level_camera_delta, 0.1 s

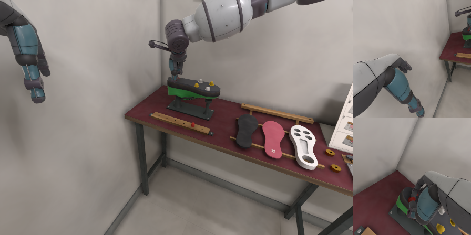R 8 340 803, -1 100 -1, 22 1 98, 2, tips 24 41 133, 29 72 135, 9 56 79. L -293 161 351, 0 100 0, 51 0 -86, 119, tips 21 13 152, 30 -130 154, 6 -130 154. Base. Camera 497, 2 58 82, 100 -4 0

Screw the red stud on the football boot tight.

R499501498500561499498t504514494i501488493m500500500 L500500501500500500500 B500500500
